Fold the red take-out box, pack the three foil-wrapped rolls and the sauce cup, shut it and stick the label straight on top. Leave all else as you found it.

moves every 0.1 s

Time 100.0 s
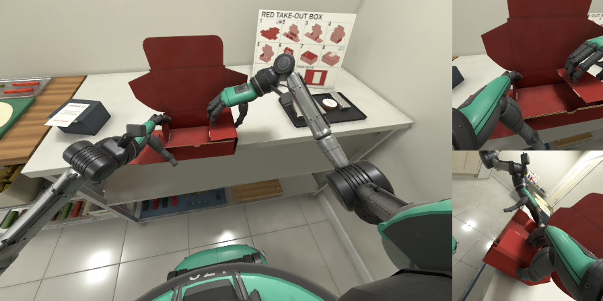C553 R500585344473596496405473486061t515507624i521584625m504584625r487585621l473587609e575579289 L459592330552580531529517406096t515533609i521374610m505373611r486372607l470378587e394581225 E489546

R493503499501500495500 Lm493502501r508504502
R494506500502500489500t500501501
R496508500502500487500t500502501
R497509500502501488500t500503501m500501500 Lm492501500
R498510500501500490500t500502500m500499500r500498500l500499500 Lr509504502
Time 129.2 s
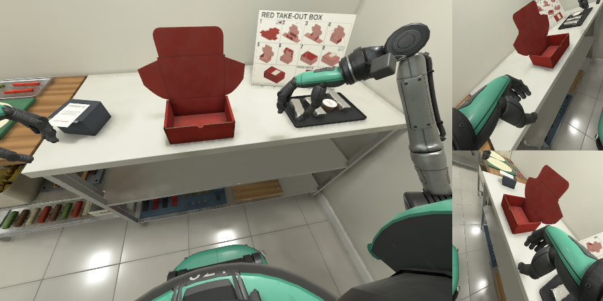C553 R546567337483598491419491557040t515519624i521574625m504574626r488575621l473577609e604573270 L396568303520598500460508409041t514481625i521425626m504425625r488425622l472424609e382567211 E489546

B506486503
B511473506
L504499503 B516460510
B520450511
B523443513
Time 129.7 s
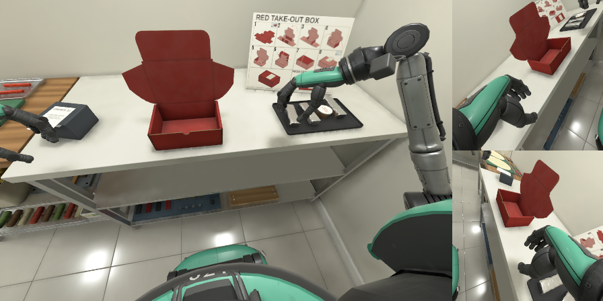C553 R546567337483598491419492557040t515519624i521574625m504574626r488575621l473577609e602573268 L396568303520598500460508409041t514481625i521425626m504425625r488425622l472424609e380567210 E489546

B524439514
B524439515
B523441514
B522447513
B518455511
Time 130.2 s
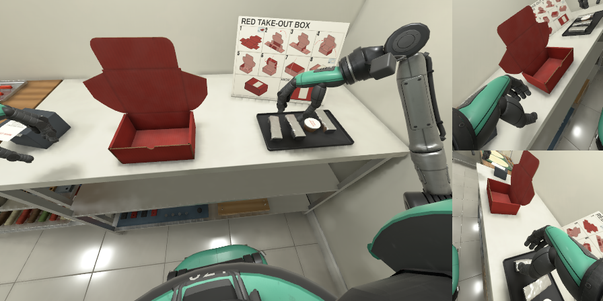C553 R546568337483598491419491557040t515519624i521574625m504574626r488575621l473577609e601573268 L396568303520598500460508409041t514481625i521425626m504425625r488425622l472424609e379567210 E489546

B514466508
B508478505
hold
hold
hold
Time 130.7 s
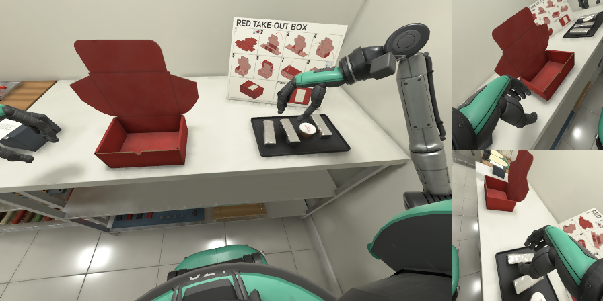C553 R546567337483598491419491557040t515519624i521574625m504574626r488575621l473577609e604573270 L396568303520598500460508409041t514481625i521425626m504425625r488425622l472424609e382567212 E489546

hold
hold
hold
hold
hold
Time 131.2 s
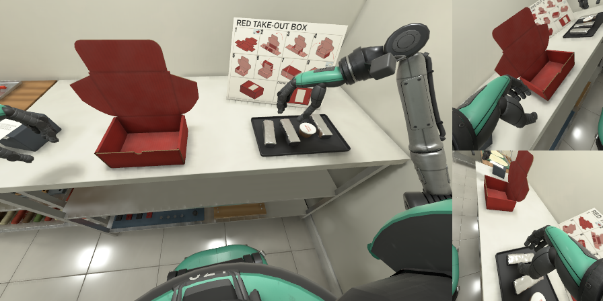C553 R546568337483598491419491557040t515519624i521574625m504574626r488575621l473577609e604573270 L396568303520598500460508409041t514481625i521425626m504425625r488425622l472424609e382567211 E489546

R499500500501499499500
R497502504504492497500t500494500i500506500m500506500r500506500l500506500
R494505507507484495500t500490500i500510500m500510500r500510500l500508500
R492508510510477493500
R492510510511474491500l500504500
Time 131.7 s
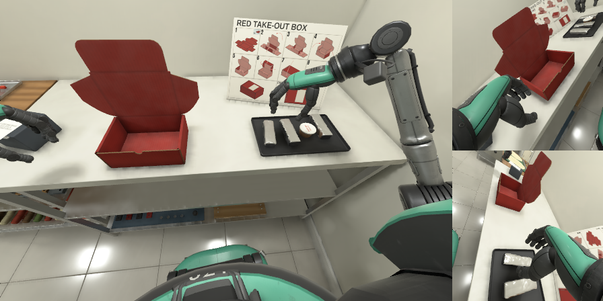C553 R544570340493600499407493535058t515511624i521584625m504584626r488584621l473584609e603571274 L396568303520598500460508409041t514481625i521425626m504425625r488425622l472424609e382567211 E489546

R493513509511475491500r500502500l500503500
R494517508510479493500
R494522509507486496500
R494524509504492497500
R495521508
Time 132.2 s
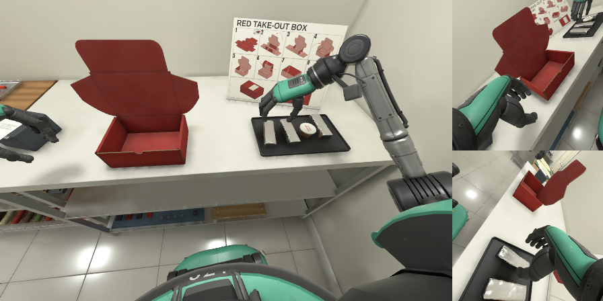C553 R541580345501599510400500508060t515509624i521584625m504584626r488585621l472587609e600571278 L396568303520598500460508409041t514481625i521425626m504425625r488425622l472424609e382567211 E489546

R495515507501499500500
R497508504
hold
hold
hold
R501509500
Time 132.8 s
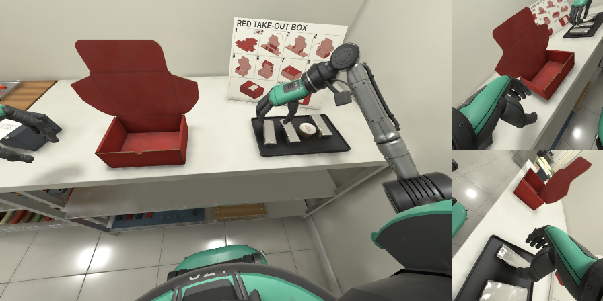C553 R540583346501599511400500507060t515509624i521584625m504584626r488585621l472587609e599572278 L396568303520598500460508409041t514481625i521425626m504425625r488425622l472424609e382567211 E489546

R502519500500501500500
R502526500
R502527500500501500500
R501525500
R500521500
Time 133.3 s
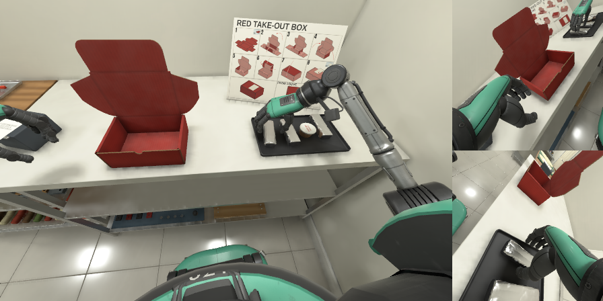C553 R541595347501599511400500509060t515509624i521584625m504584626r488585621l472587609e599576273 L396568303520598500460508409041t514481625i521425626m504425625r488425622l472424609e382567211 E489546

R500515500
R500509500
R500504500
hold
hold
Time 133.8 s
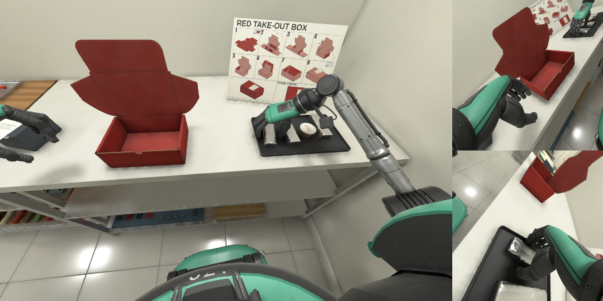C553 R541600347501599511400500509060t515509624i521584625m504584626r488585621l472587609e599577272 L396568303520598500460508409041t514481625i521425626m504425625r488425622l472424609e382567211 E489546

Rt500504500i500497500m500497500r500497500l500497500
Rt500509500i500492500m500491500r500492500l500492500
Rt500512500i500488500m500488500r500488500l500488500
Rt500511500i500488500m500488500r500488500l500489500
Rt500510500i500488500m500488500r500488500l500489500
Rt500502500i500498500m500499500r500495500l500495500
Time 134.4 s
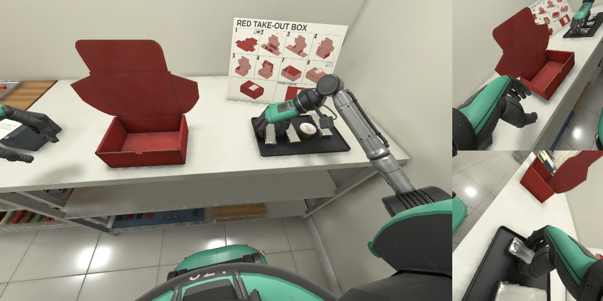C553 R541600347501599511400500509036t515520625i521571626m504571626r488571622l472572609e599577272 L396568303520598500460508409041t514481625i521425626m504425625r488425622l472424609e382567211 E489546

Rt500503499m500500499r500499500l500497500
Rt501509498i500498499m500500499r500499500
Rt501512498i500496499m500498499r500499500
Ri500495499m500497499
Rt500512498i500493499m500495499l500497500
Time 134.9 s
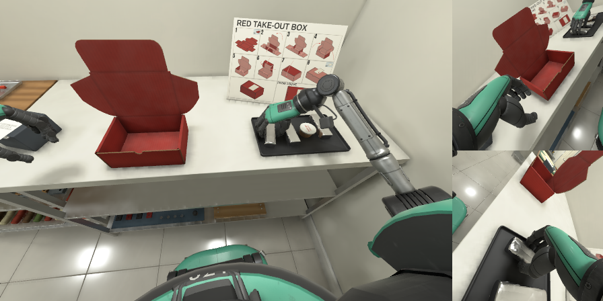C553 R541600347501599511400500509035t516521624i521572626m504571625r487570622l472569609e599577272 L396568303520598500460508409041t514481625i521425626m504425625r488425622l472424609e382567211 E489546

Ri500492499r500498499
Rt499511498
R500498500
R500491500
R499480499
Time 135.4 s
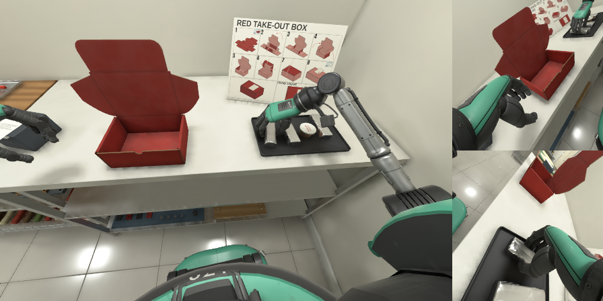C553 R541597347501599511400500509034t515521624i521571626m504570626r487570622l472567609e599576272 L396568303520598500460508409041t514481625i521425626m504425625r488425622l472424609e382567211 E489546

R496469498
R492461497
R484456495499499500500
R474455492
R461461489498498500500e477495528
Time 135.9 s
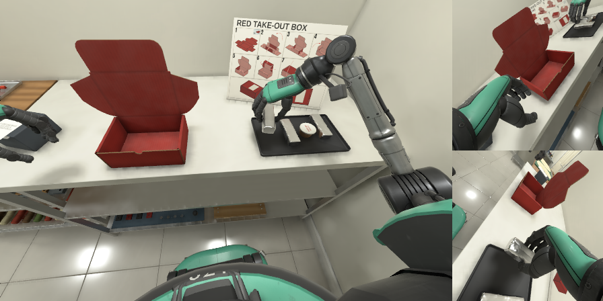C553 R532577344501600510400500508034t515521624i521571626m504570626r487570622l472567609e597572281 L396568303520598500460508409041t514481625i521425626m504425625r488425622l472424609e382567211 E489546

R451470486498496500500
R443482484498495500500
R439490482499495500500
R436496481499496500500
R435499480500497500500
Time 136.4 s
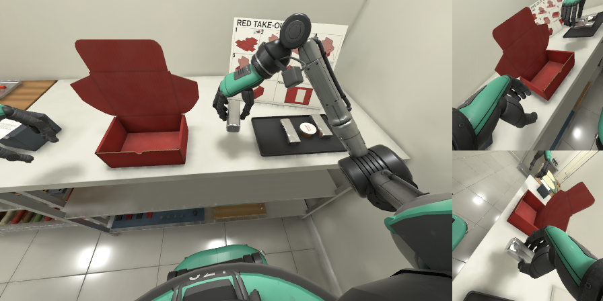C553 R502570335501600507400501500034t515521624i521571626m504570626r487570622l472567609e580571293 L396568303520598500460508409041t514481625i521425626m504425625r488425622l472424609e382567211 E489546

R434501480501500499500
R434502481502503496500
R436503486502505494500
R439505491503505494500t498512497r501499500
R444507500502500496500e461481513
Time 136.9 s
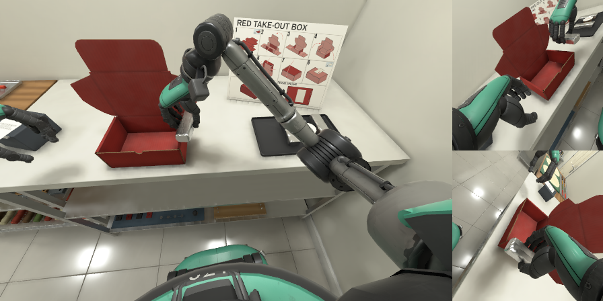C553 R470572328511599510401510505034t515521624i521570626m504570626r488570622l472567609e557568301 L396568303520598500460508409041t514481625i521425626m504425625r488425622l472424609e382567211 E489546

R450508508501495497500e471472515
R460510515500492499500e476475511
R469511515500492500500
R480510511500494501500
R490508506501496501500t501512498i500494498m501496499
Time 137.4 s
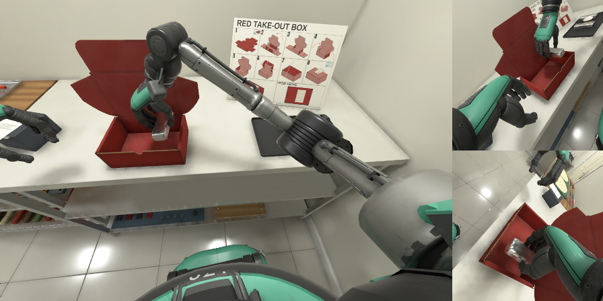C553 R454578334512599511401513493034t514521624i521570626m504571626r488571622l472567609e544559305 L396569303520598500460508409041t514481625i521425626m504425625r488425622l472424609e382567211 E489546

R497505503
hold
hold
hold
R500511500
R499524500
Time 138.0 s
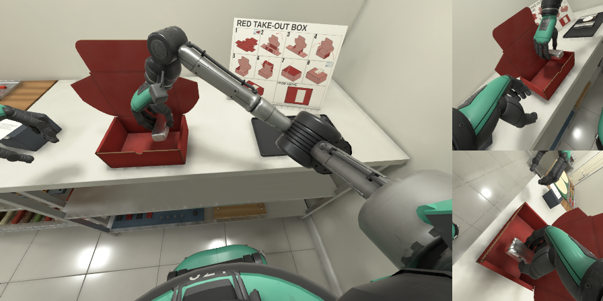C553 R453580334511599512401512493035t514521624i521570625m504571626r488571622l472567609e543560305 L396569303520598500460508409041t514481625i521425626m504425625r488425622l472424609e382567211 E489546

R499535500
R499537500
R500534500
R501528500
R501519500
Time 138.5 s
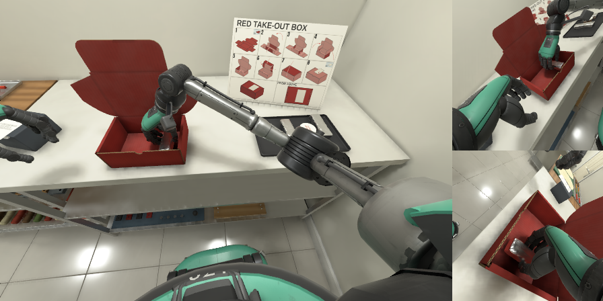C553 R453597334512599512401513493035t514521624i521570625m504571626r488571622l472567609e545567301 L396569303520598500460508409041t514481625i521425626m504425625r488425622l472424609e382567211 E489546

R500511500t501509498i500496499m500497499
R500505499t500503500i500499500m500499500r500499500
Rt500499500i500501500m500501500r500501500l500501500
Rt500499500i500502500m500502500r500502500l500502500
Rt500499500i500502500m500503500r500503500l500503500
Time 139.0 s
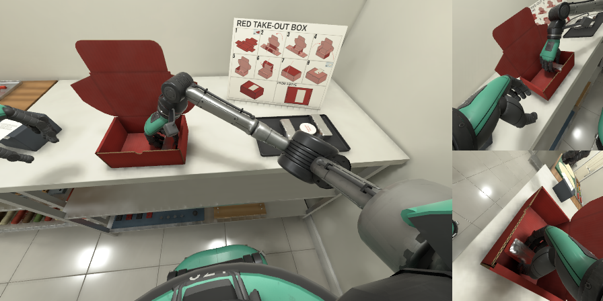C553 R453600334511599512401512493038t514518624i521572625m504571626r488571622l472567609e545568301 L396569303520598500460508409041t514481625i521425626m504425625r488425622l472424609e382567211 E489546

Rt500499500i500503500m500503500r500503500l500503500
Rt500495500i500505500m500507500r500507500l500507500
Rt500494500i500506500r500507500l500512500
Rt500496500
Rt501500500l500507500
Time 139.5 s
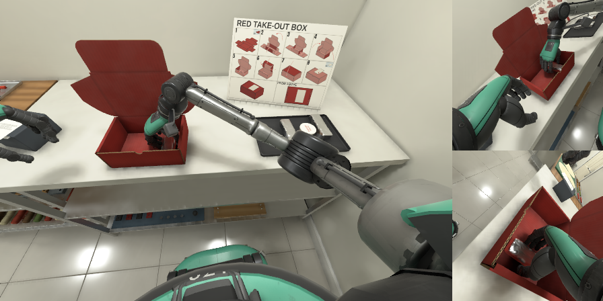C553 R453600334511599512401512493050t514513624i521578625m504579626r488579622l472579610e545568301 L396569303520598500460508409041t514481625i521425626m504425625r488425622l472424609e382567211 E489546

hold
hold
R500485500
R500470499
R503458496
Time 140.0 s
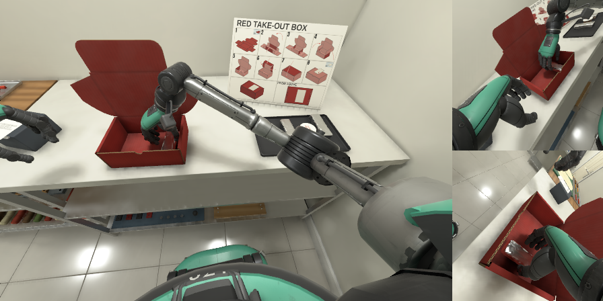C553 R453593334511599512401512492049t515514624i521579625m504579626r488580622l472582610e545566302 L396569303520598500460508409041t514481625i521425626m504425625r488425622l472424609e382567211 E489546

R509456492t500501500m500499500r500499500l500499500
R521458488
R532463485
R545474487499500500500
R554483493498500502500
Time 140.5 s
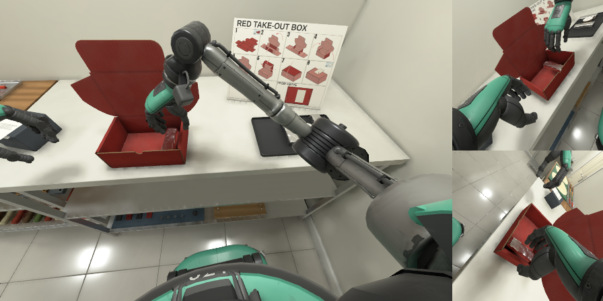C553 R467575328510599512401511492048t515515624i521579625m504578626r488579622l472581610e554563304 L396569303520598500460508409041t514481625i521425626m504425625r488425622l472424609e382567211 E489546

R562489502497500504500
R567492510497499505500
R569494515497499505500
R569496517497500505500
R569498518498500504500
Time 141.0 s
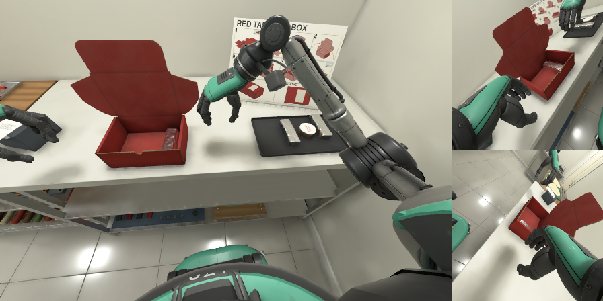C553 R500571334500600508400501492048t515515624i521579625m504578626r488579622l472581610e580566297 L396569303520598500460508409041t514481625i521425626m504425625r488425622l472424609e382567211 E489546

R569499518
R569500518499499500500
R568500518
R567504517
R564508517501499499500e530488479
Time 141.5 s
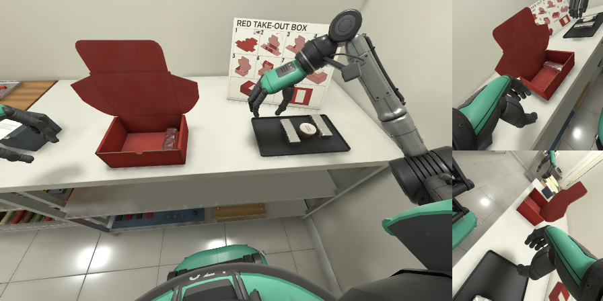C553 R534571342499600507400500491048t515515624i521579625m504578626r488579622l472581610e599563286 L396569303520598500460508409041t514481625i521425626m504425625r488425622l472424609e382567211 E489546

R558516515e525491479
R551521513502500500500
R541524510502500500500
R534523508
R524517506
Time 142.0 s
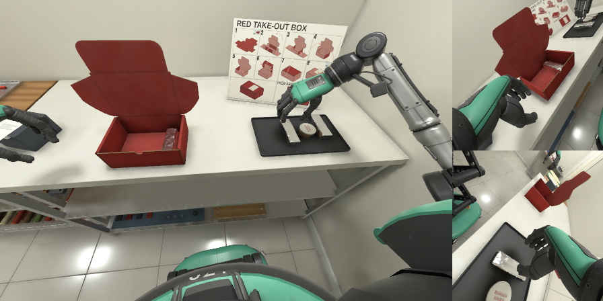C553 R557582348499599510401500490048t515515624i521579625m504578626r488579622l472581610e609560277 L396569303520598500460508409041t514481625i521425626m504425625r488425622l472424609e382567211 E489546

R516511505
R508505502
hold
hold
hold
hold
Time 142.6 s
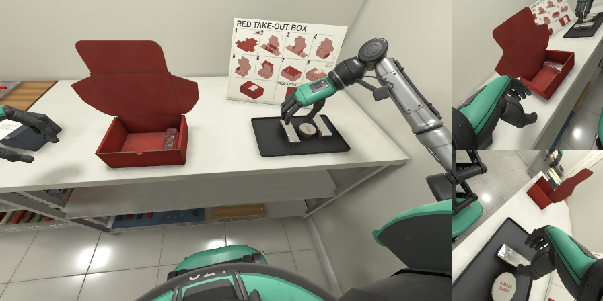C553 R560584349499599510401500490048t515515624i521579625m504578626r488579622l472581610e609560276 L396569303520598500460508409041t514481625i521425626m504425625r488425622l472424609e382567211 E489546

R500509498
R501518497500499500500
R501526496
R501527496
R500526498
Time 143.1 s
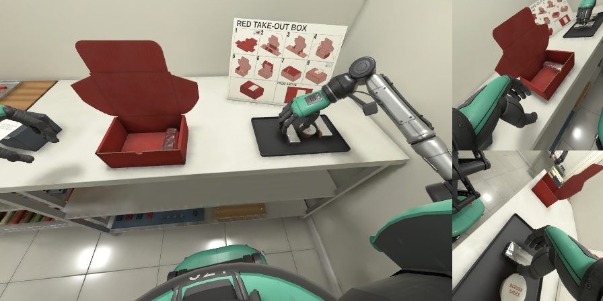C553 R560595347499599510401500489048t515515624i521579625m504578626r488579622l472581610e610563273 L396569303520598500460508409041t514481625i521425626m504425625r488425622l472424609e382567211 E489546

R500521499
R500515500
R500510500
hold
hold
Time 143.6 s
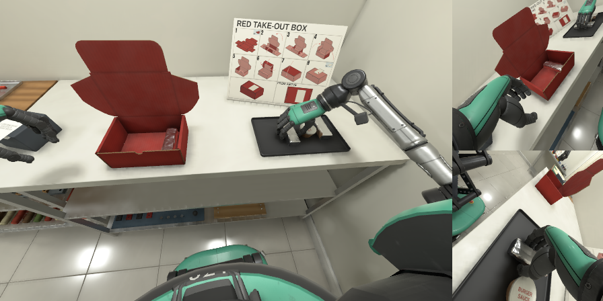C553 R560601347499599510401500489048t515515624i521579625m504578626r488579622l472581610e610565271 L396569303520598500460508409041t514481625i521425626m504425625r488425622l472424609e382567211 E489546

hold
Rt500505500i500495500m500494500r499494500l500496500
Rt500511500i500489500m500488500r499489500l500490500
Rt500512500i500488500m500487500r500488500l500489500
Rt500507500i500490500m500498500r500494500l500490500
Rt500504499i500501500m500500499r500499499l500497500
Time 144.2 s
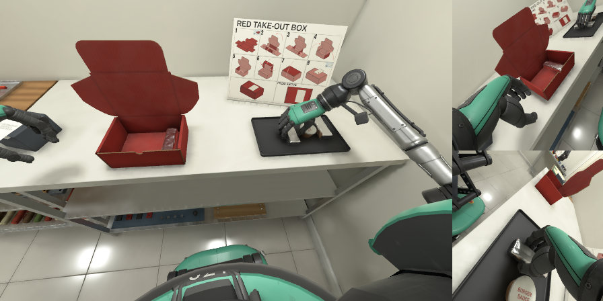C553 R560600347499599510401500489036t515519625i521570626m504570626r487569622l472569610e610565271 L396569303520598500460508409041t514481625i521425626m504425625r488425622l472424609e382567211 E489546

Rt500509498i499500499m500500498r500498499
Rt500513497i499499499m500498499r500498499
Rt500511498i500496499m500497499r500499500
Rt500512498i500493499m500494499l500498500
hold
Rr501498499
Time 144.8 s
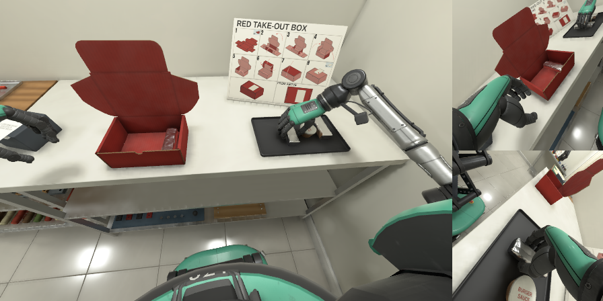C553 R560601347499599510401500489034t516522625i521571625m504571626r487570622l472568610e610565271 L396569303520598500460508409041t514481625i521425626m504425625r488425622l472424609e382567211 E489546

hold
hold
R499490499
R498479499
R495466499t499512498r500499500
R490458497
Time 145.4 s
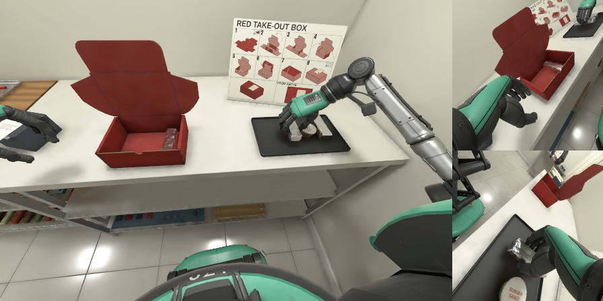C553 R559591347499599510401500489034t516521625i521571625m504570626r488570622l472567610e610563272 L396569303520598500460508409041t514481625i521425626m504425625r488425622l472424609e382567211 E489546

R480454494
R469455492499500500500
R455462489498500500500
R444471486498501500500
R436482484498501500500
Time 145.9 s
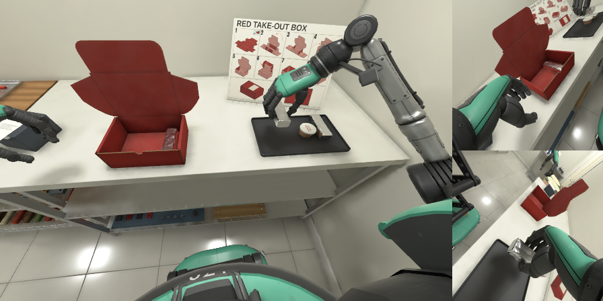C553 R538572342500600508401500490034t515521625i521571625m504570626r488570622l472567610e604561282 L396569303520598500460508409041t514481625i521425626m504425625r488425622l472424609e382567211 E489546

R433490483
R431496482
R430499481500501501500
R430500481500503501500
R430500482501504500500
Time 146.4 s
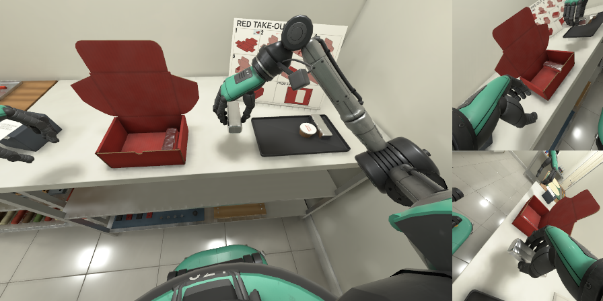C553 R503571333500600507400501492034t515521625i521571625m504570626r488570622l472567610e587565294 L396569303520598500460508409041t514481625i521425626m504425625r488425622l472424609e382567211 E489546

R430501482502507500500
R430503483502510499500
R432504486502510499500
R436504491502508499500
R441505499502503500500
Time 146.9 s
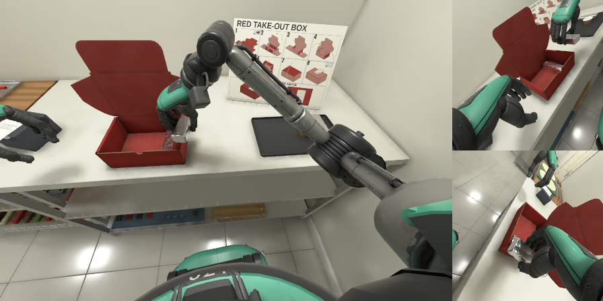C553 R469573326505599510400504506034t515521625i521571625m504570626r488570622l472567610e563565302 L396569303520598500460508409041t514481625i521425626m504425625r488425622l472424609e382567211 E489546

R446506505501498501500
R449506510501494501500
R451506511501492501500
R456507511500492500500
R463509509500494500500
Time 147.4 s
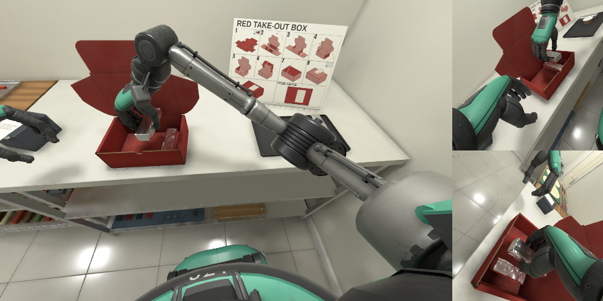C553 R444576330504599510400505495034t515521625i521571625m504570626r488570622l472567610e540560304 L396569303520598500460508409041t514481625i521425626m504425625r488425622l472424609e382567211 E489546

R476509507500496501500
R487509504501497501500
R496506503
hold
hold
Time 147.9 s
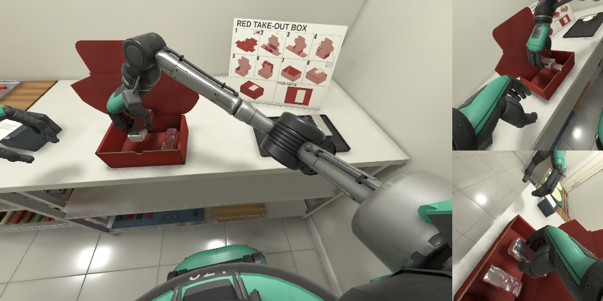C553 R438579331503599511400504492034t515521625i521571625m504570626r488570622l472567610e534558303 L396569303520598500460508409041t514481625i521425626m504425625r488425622l472424609e382567211 E489546

hold
R500512500
R500525500
R500536500
R500538500t499513497r499500500
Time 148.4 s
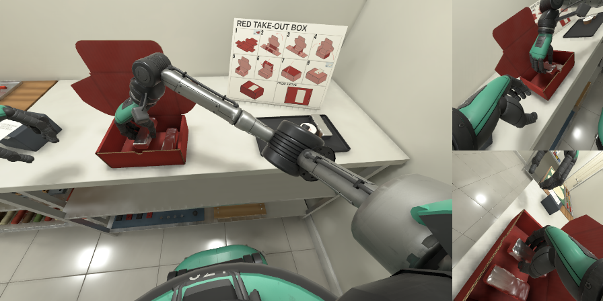C553 R438589331503599511400504492034t515521625i521571625m504570626r488570622l472567610e535562302 L396569303520598500460508409041t514481625i521425626m504425625r488425622l472424609e382567211 E489546

R501535500
R501529500
R500519500
R500512499t500509498i500496499m500496499
Rt500503500i500499500m500499500
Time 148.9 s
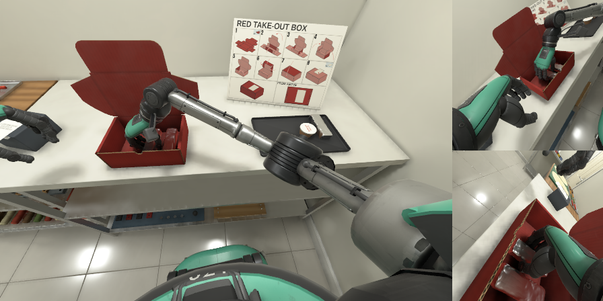C553 R438601331503599511400504492035t515521624i521571625m504571626r487571622l472567610e536568299 L396569303520598500460508409041t514481625i521425626m504425625r488425622l472424609e382567211 E489546

Rt500499500i500501500m500501500r500501500l500501500
R500501500t500499500i500502500m500502500r500502500l500502500
Rt500499500i500502500m500502500r500503500l500503500
R500500500t500498500i500502500m500503500r500503500l500503500
Rt500495500i500505500m500506500r500506500l500507500
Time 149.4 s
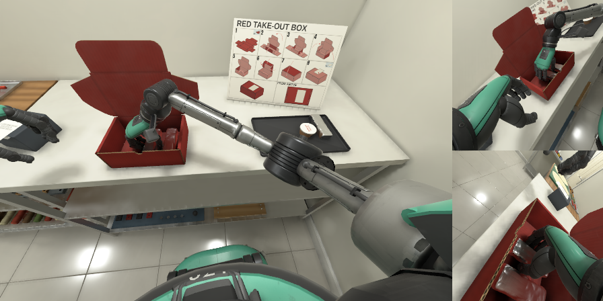C553 R438601331503599511400504492041t515518625i521574625m504574626r487574622l472571610e536568299 L396569303520598500460508409041t514481625i521425626m504425625r488425622l472424609e382567211 E489546

Rt500493500i500506500m500507500r501507500l500512500
Rt500496500r501505500
Ri500502500
Rm500500499
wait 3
R500485500
